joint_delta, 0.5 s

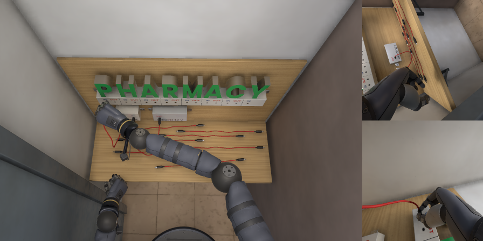R joints 76 -15 -87 54 7 -20 29, 645 317 302, 76 30 -58, 4 87 50, 0, tips 15 36 124, 16 57 125, 7 45 63, -10 43 56, -22 42 51. L joints -27 13 5 128 6 -45 -67, 413 321 68, 56 61 -56, -64 75 18, 10, tips 15 -29 124, 15 -64 125, 7 -44 74, -10 -40 66, -21 -39 60. Torso joints 802. Base. Camera 190 21 1287, 39 0 -92, 2 -100 0

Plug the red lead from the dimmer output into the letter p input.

R497505503517495486500500t502523490i504478490m500500500r500500500l501500500 L500500500500500500500501i500500500m500500500r500499500l500500500 B500500500
